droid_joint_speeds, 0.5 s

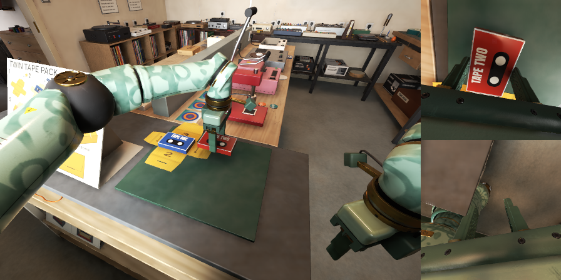R joints 119 54 -102 136 -112 101 24, 369 -196 76, -1 1 -100, 43 -90 -1, 45. L joints 109 9 -102 55 -110 103 -88, 633 79 65, 1 -1 -100, -98 18 -1, 68. Torso joints 239. Base. Camera 194 16 424, 76 15 -63, 19 -98 0

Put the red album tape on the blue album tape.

[0.00, 0.00, 0.00, 0.00, 0.00, 0.00, 0.00, 0.59, 0.04, 0.46, -0.10, 0.09, 0.03, -0.03, -0.40, 0.43, 0.000, 0.000, 0.000, 0.000]
